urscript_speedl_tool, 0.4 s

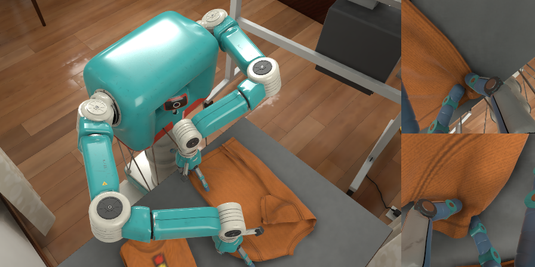R 72 1046 339, 0 100 1, -62 1 -78, 10, tips 0 -19 123, 92 0 112, 0 4 125, -96 0 108. L -42 1046 599, 0 100 -1, -78 -1 -63, 6, tips 0 4 124, 96 0 108, 0 -15 124, -96 0 108. Base. Camera 1841, 0 81 59, 100 0 0

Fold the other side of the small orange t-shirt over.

speedl(in_tool([0.000, 0.000, 0.000, 0.00, 0.00, 0.00]), a=5) # right
rq_move(255) # right
set_thumb([0.000, 0.041, -0.021]) # right
set_index([-0.014, 0.000, 0.015]) # right
set_middle([0.000, -0.053, -0.046]) # right
set_ring([0.016, 0.000, 0.012]) # right
speedl(in_tool([0.000, 0.000, 0.000, 0.00, 0.00, 0.00]), a=5) # left
rq_move(255) # left
set_thumb([0.000, -0.032, -0.025]) # left
set_index([-0.011, 0.000, 0.009]) # left
set_middle([0.000, 0.054, -0.033]) # left
set_ring([0.012, 0.000, 0.010]) # left
set_base([0.000, 0.000, 0.000])
